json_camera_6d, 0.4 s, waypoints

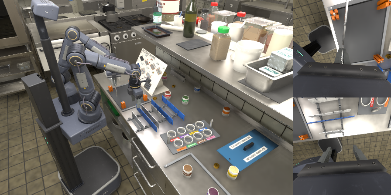R -67 32 1245, 0 80 59, 46 53 -72, 70. L -258 -112 1618, 0 81 59, 97 -13 18, 3. Base. Camera 1009, 0 -81 -59
{"right": {"position": [-0.067, 0.032, 1.245], "rotation": [0.887, -0.276, 0.369, 0.461, 0.525, -0.715], "gripper": 0.070}, "left": {"position": [-0.258, -0.112, 1.618], "rotation": [-0.223, -0.576, 0.787, 0.975, -0.134, 0.178], "gripper": 0.003}, "base": [0.000, 0.000, 0.000]}

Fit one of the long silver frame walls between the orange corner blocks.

{"right": {"position": [-0.067, 0.032, 1.245], "rotation": [0.888, -0.276, 0.369, 0.461, 0.525, -0.715], "gripper": 0.070}, "left": {"position": [-0.256, -0.085, 1.617], "rotation": [-0.493, -0.513, 0.703, 0.870, -0.293, 0.396], "gripper": 0.000}, "base": [0.000, 0.000, 0.000]}
